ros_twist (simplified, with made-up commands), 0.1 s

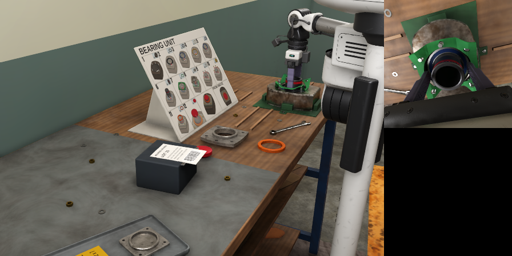R 681 -366 936, 0 0 -100, 38 -92 0, 76. Base. Camera -245 845 1360, 72 -58 -38, -63 -78 0

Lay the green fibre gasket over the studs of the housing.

twist: {linear: {x: 0.000, y: -0.001, z: -0.021}, angular: {x: 0.00, y: 0.00, z: 0.00}}
gripper: {position: 0.078}
cmd_vel: {linear: {x: 0.000, y: 0.000}, angular: {z: 0.00}}
